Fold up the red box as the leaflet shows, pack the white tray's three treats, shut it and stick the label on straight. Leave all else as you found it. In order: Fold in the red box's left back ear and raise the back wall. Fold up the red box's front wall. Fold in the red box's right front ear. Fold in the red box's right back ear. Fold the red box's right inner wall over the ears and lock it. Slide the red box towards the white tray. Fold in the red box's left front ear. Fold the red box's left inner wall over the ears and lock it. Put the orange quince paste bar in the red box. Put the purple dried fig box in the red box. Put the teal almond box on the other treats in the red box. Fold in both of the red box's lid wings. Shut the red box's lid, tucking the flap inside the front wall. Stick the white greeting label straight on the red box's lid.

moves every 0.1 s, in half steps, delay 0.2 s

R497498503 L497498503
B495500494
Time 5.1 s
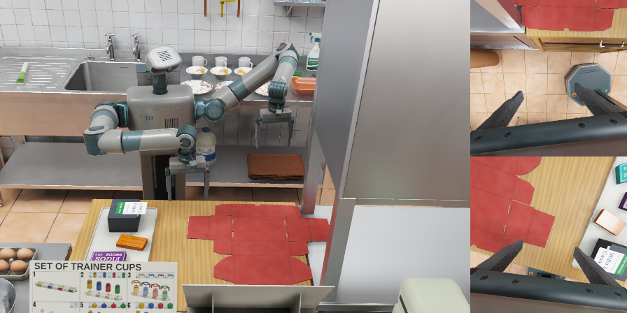C532 R460785625500600500402500481128e377731638 L546775712500600500402500481128e561700795

B484502479
B470504461
L494494509 B462505451
B462504452
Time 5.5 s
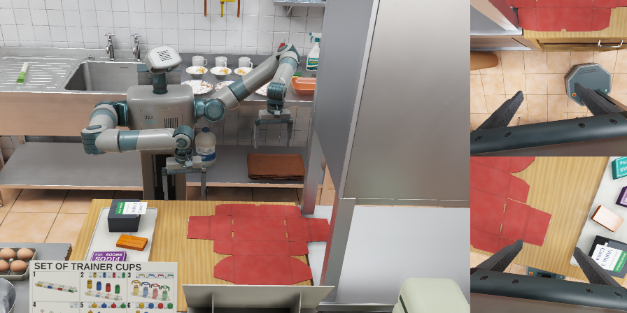C532 R454786627499600501401500485128e373731642 L544775710500600500401500485128e562700795

B472503464
R501504493 B486501482
hold
hold
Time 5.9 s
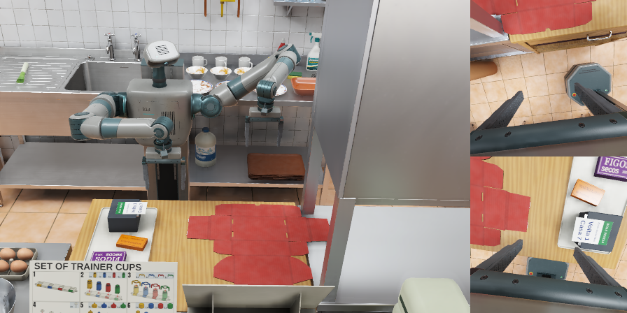C532 R436784640500600499400500497128e356731662 L534774711500600499400500497128e563700790

hold
hold
hold
hold
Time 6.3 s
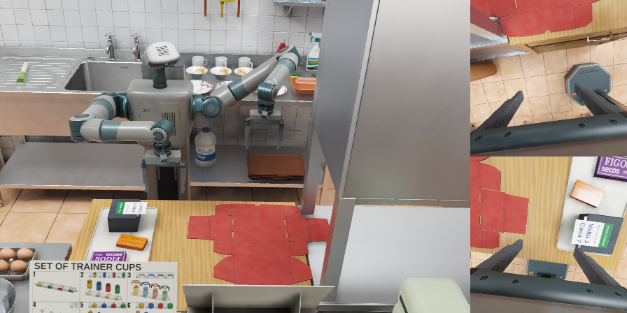C532 R436786637500600500400500497128e356731663 L535775709500600500400500497128e563700789

hold
hold
hold
hold
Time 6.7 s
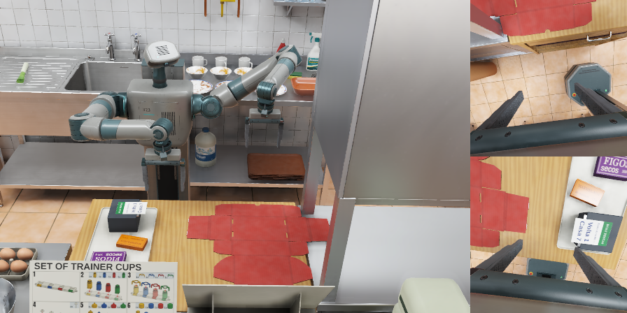C532 R436785638500600500400500497128e356731664 L535775709500600500400500497128e563700790

hold
hold
hold
R499494501 L499494501
R497488503e504490499 L497486503e501490496
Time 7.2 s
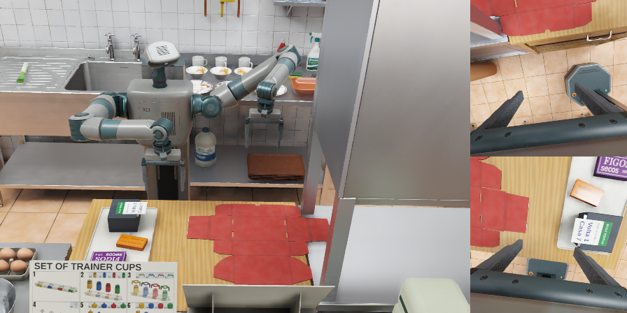C532 R436785638500600500400500497128e356731664 L535775709500600500400500497128e563700790

R497476503e503480500 L497476503e501480496
R497466503e503470500 L497466503e503468494
R497458503e504462499 L497458503e503460494
R499450501e504454499 L499450501e503452494
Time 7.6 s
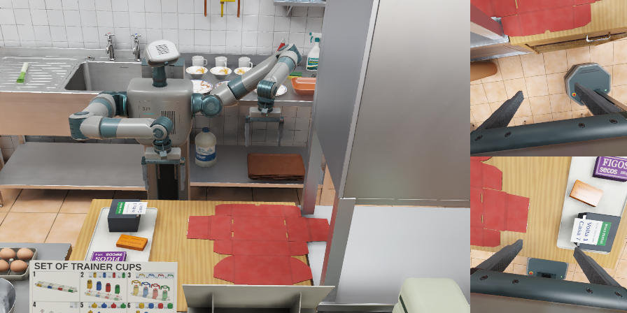C532 R436783638500600500400500497128e356729664 L535772709500600500400500497128e563698790

R499442501e506446500 L499442501e500444494
R499432501e506440500 L499432501e499440496
R497430503e504438501 L497430503e497440497
R497436503e504442501 L497434503e500444497
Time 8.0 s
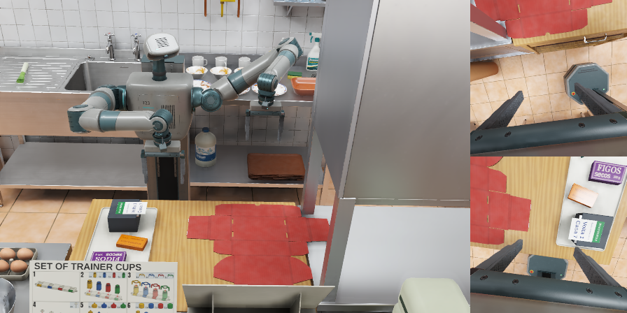C532 R436775638500600500400500497128e356722664 L535764709500600500400500497128e563691790

R497442503e504448501 L497442503e501446496
R497446503e504450499 L499444501e501446496
R499444501e504448499 L499444501e501446496
R497442503e504446499 L497442503e501446496
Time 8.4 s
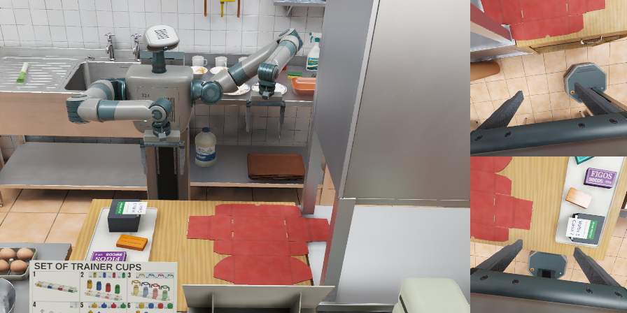C532 R436764638500600500400500497128e356712664 L535754710500600500400500497128e562681790

R497444503e503446500 L497444503e503446494
R497442503e503446500 L497442503e503444494
R497442503e504446499 L497442503e501444493
R499444501e504446499 L497442503e501444493
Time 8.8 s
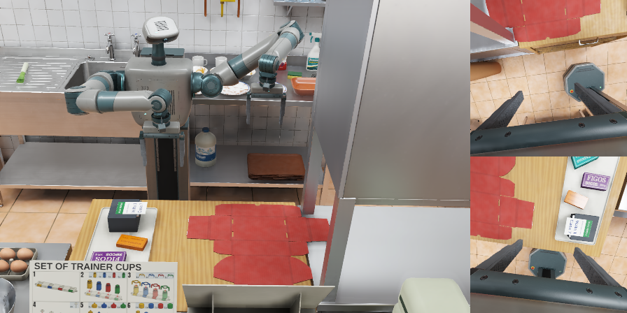C532 R436755638500600500400500497128e356702664 L535744709500600500400500497128e563672790

R497442503e506446500 L497442503e500444494
R497444503e506446500 L497444503e500446494
R497444503e503448500 L497446503e500448494
R497446503e504450499 L497446503e503450494
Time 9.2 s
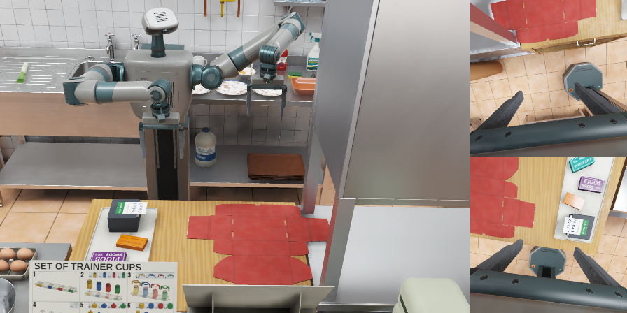C532 R436745638500600500400500497128e356693664 L535735709500600500400500497128e563662790

R497444503e504448499 L499444501e503448494
R497442503e506446500 L499442501e503446494
R497444503e504446499 L499444501e501444493
R497442503e506446500 L497440503e500442494
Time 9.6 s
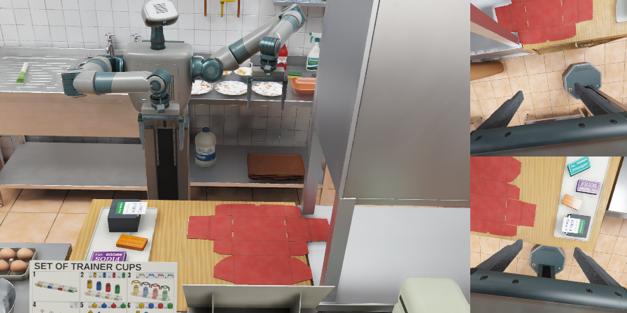C532 R436736638500600500400500497128e356684664 L535726709500600500400500497128e563653790

R497446503e504448499 L497444503e500444494
R497444503e506448500 L497444503e501446496
R497444503e506448500 L497444503e503448494
R499444501e506448500 L497444503e503448494
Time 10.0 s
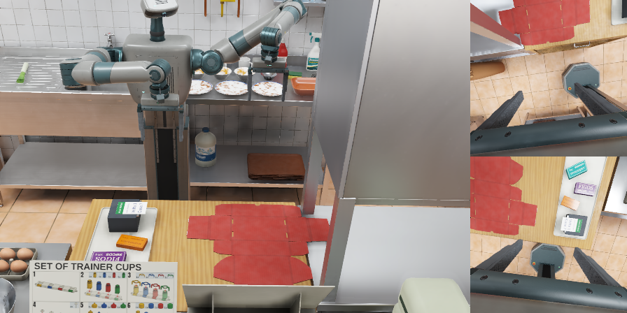C532 R436727638500600500400500497128e356675664 L535717709500600500400500497128e562644790

R499444501e506448500 L497444503e503448494
R497444503e506448500 L497444503e501446493
R497444503e504448499 L497444503e501446493
R497442503e503446500 L497442503e500444494
